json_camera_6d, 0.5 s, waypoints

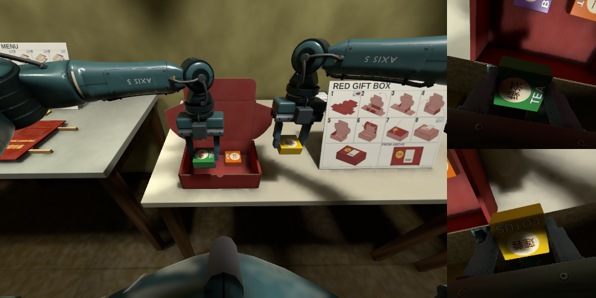R 178 -17 452, 0 82 57, 100 -1 1, 57. L -53 18 461, 1 83 56, 100 -2 0, 57. Base. Head 0 42. Camera 458, 0 -74 -67
{"right": {"position": [0.178, -0.017, 0.452], "rotation": [-0.012, -0.566, 0.824, 1.000, -0.006, 0.010], "gripper": 0.057}, "left": {"position": [-0.053, 0.018, 0.461], "rotation": [-0.007, -0.559, 0.829, 1.000, -0.016, -0.002], "gripper": 0.057}, "base": [0.000, 0.000, 0.000], "head": [0.001, 0.732]}

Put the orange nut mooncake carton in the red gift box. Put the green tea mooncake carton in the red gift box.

{"right": {"position": [0.178, -0.017, 0.452], "rotation": [-0.011, -0.566, 0.824, 1.000, -0.006, 0.010], "gripper": 0.055}, "left": {"position": [-0.055, 0.055, 0.533], "rotation": [-0.007, -0.574, 0.819, 1.000, -0.017, -0.003], "gripper": 0.055}, "base": [0.000, 0.000, 0.000], "head": [0.001, 0.732]}
